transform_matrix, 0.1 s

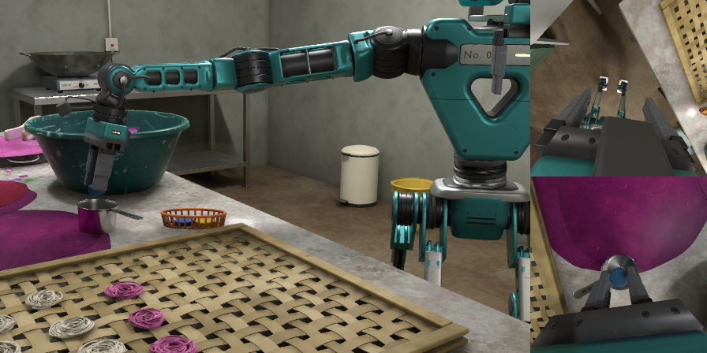R 348 -786 100, 19 -18 -97, -70 -72 0, 32. L 452 -9 316, 0 0 -100, 0 -100 0, 94. Camera 1484 -244 405, -96 -17 -23, -18 98 1
right matrix: 0.693 -0.696 0.186 0.348 -0.673 -0.718 -0.178 -0.786 0.257 -0.002 -0.966 0.100; gripper: 0.032
left matrix: 1.000 0.000 0.000 0.452 0.000 -1.000 0.000 -0.009 0.000 0.000 -1.000 0.316; gripper: 0.094

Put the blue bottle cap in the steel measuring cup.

right matrix: 0.694 -0.696 0.186 0.348 -0.673 -0.718 -0.178 -0.786 0.257 -0.002 -0.966 0.081; gripper: 0.027
